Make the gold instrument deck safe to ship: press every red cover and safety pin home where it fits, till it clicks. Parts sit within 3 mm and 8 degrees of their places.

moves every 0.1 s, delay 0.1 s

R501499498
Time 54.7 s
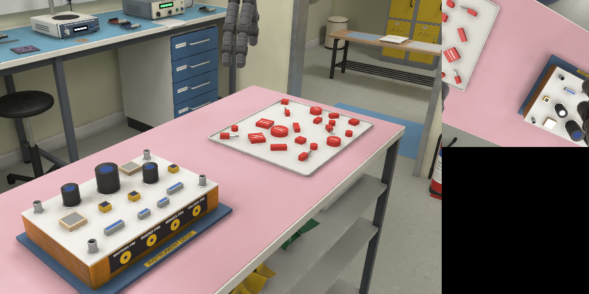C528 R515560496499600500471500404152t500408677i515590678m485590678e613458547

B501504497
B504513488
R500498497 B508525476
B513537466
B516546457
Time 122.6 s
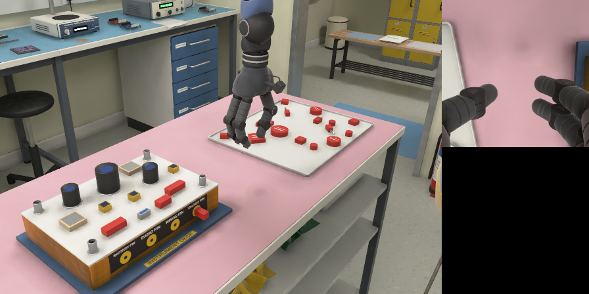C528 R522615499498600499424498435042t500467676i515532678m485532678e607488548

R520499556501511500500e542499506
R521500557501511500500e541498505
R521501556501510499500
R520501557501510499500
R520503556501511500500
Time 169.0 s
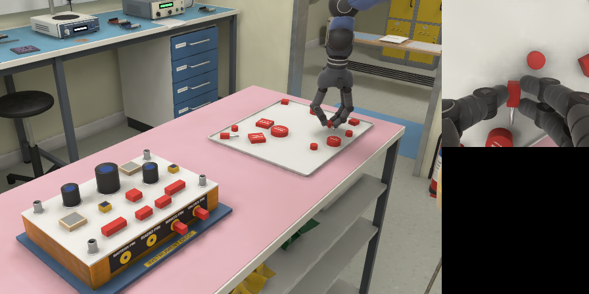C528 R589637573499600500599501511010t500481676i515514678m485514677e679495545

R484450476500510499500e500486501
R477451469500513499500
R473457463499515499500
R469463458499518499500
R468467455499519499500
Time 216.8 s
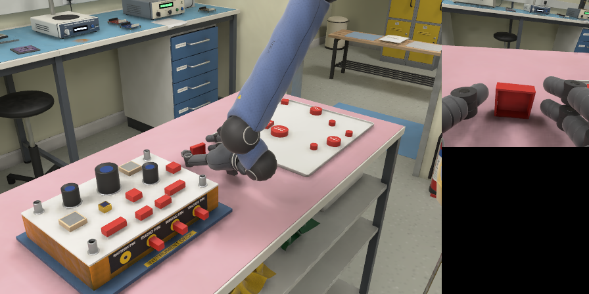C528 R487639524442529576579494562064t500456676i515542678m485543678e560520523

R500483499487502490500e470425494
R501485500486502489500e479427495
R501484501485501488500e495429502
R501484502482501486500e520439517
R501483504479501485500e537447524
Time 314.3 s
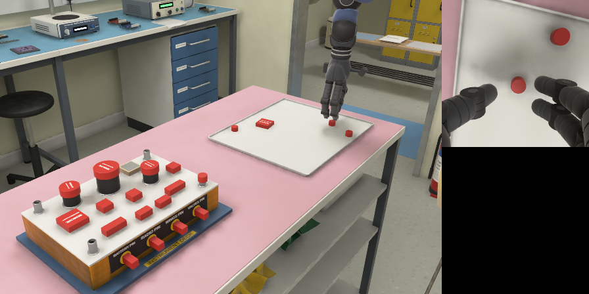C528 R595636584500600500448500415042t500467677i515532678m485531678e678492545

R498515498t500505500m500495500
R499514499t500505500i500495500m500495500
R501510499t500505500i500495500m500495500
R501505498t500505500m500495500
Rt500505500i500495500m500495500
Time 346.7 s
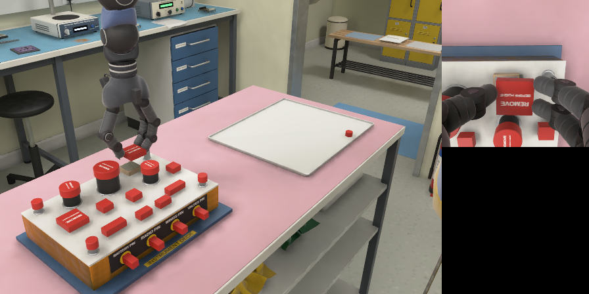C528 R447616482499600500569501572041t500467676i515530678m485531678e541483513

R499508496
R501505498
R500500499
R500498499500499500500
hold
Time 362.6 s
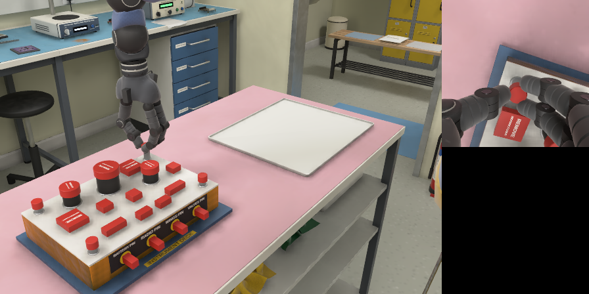C528 R454619493503600499590497457008t500483675i515514677m485513677e548489518

R501506498
R500506498
R500506498
R500505499
R501504499
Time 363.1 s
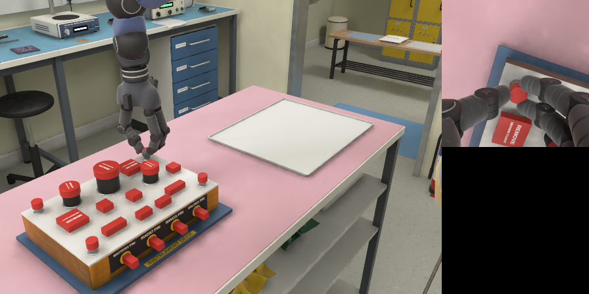C528 R454622493503600499590497457008t500483675i515514677m485513677e547491518

hold
R501503499500500499500
R501499499
R501495499
R501494499
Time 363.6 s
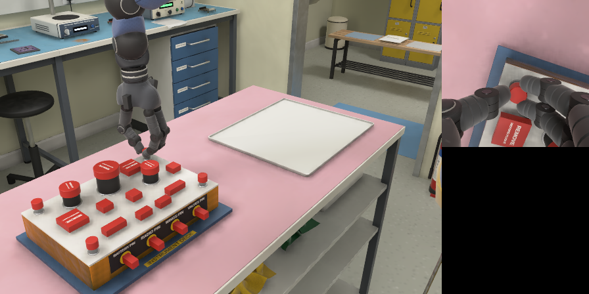C528 R454622493504600499590496457008t500483676i515514677m485513677e547491518

hold
hold
R500496499t500511496i500490496m500492497
R500497499t500501500i500499500m500499500
Rt500499500i500501500m500501500
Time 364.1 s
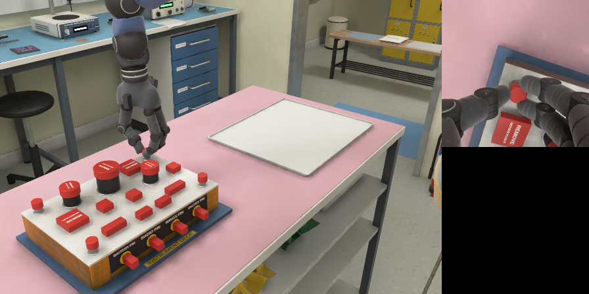C528 R454622493504600499590496457010t500482676i515515678m485514678e547491518

R500498499t500498500i500502500m500502500
Rt500497499i500503499m500503499
R501497499t500492499i500509499m500509499
R501491499t500483500i500519499m500519499
R500484499t500484501i500519500m500522500
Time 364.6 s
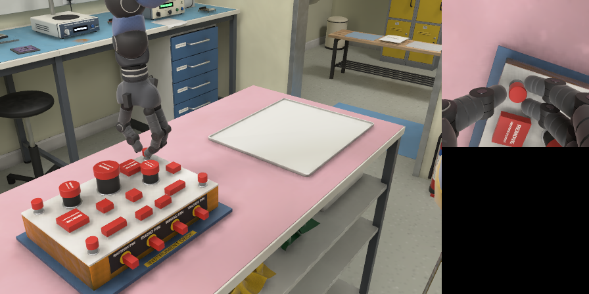C528 R454621494504600499590496457029t500473676i515525677m485523677e547490518

R499476500i500512501m500514501
R499469502m500505501
R499459504
R498452506e500464498
R498449507e499455495
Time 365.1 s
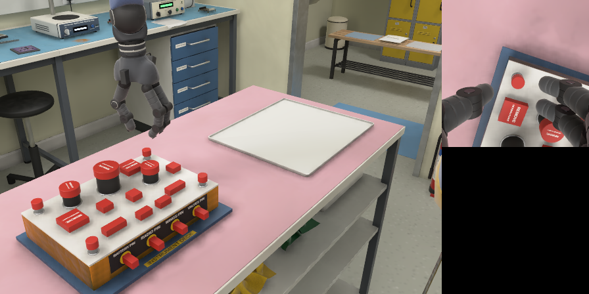C528 R453603496503600499590497457052t500462677i515537678m485537678e549478519

R498451505e500463495
R498459504e502475497
R498466505
R499477503
R499485501e497489495
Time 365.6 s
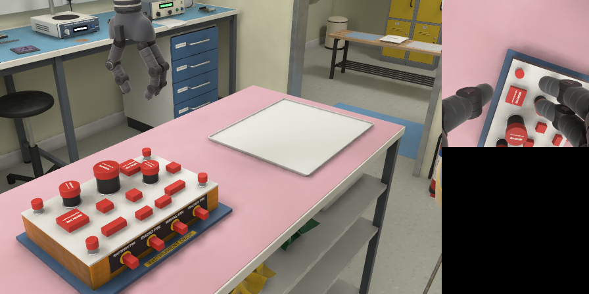C528 R452583499503600499590497457052t500462677i515537678m485537678e551463518

R500491499e496492495
Re497498497
hold
hold
R500499499
hold
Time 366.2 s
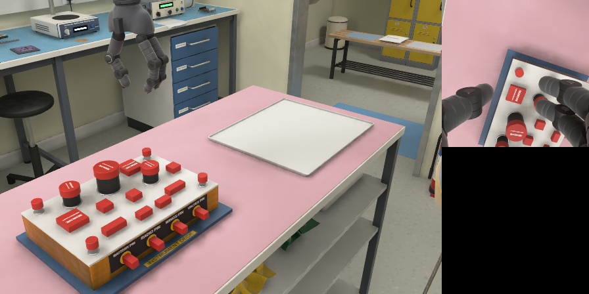C528 R452581499504600499590496457052t500462677i515537678m485537678e551460518

hold
hold
hold
hold
hold
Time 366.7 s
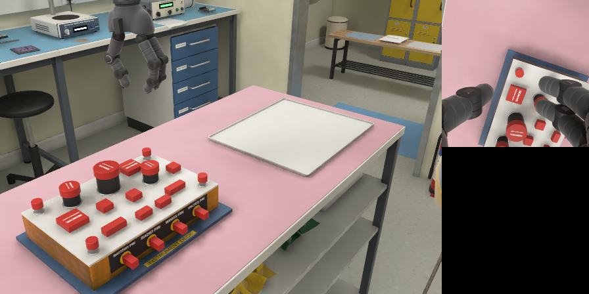C528 R452581499504600499590496457052t500462677i515537678m485537678e551460518

hold
hold
hold
hold
hold
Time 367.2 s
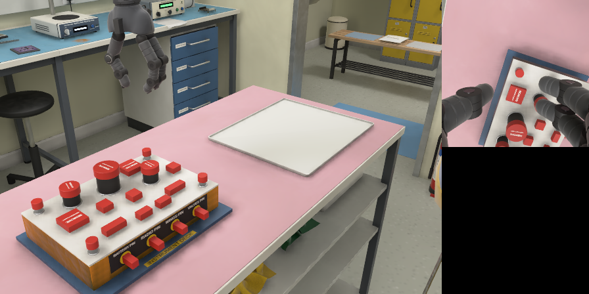C528 R452581499504600499590496457052t500462677i515537678m485537678e551460518

done
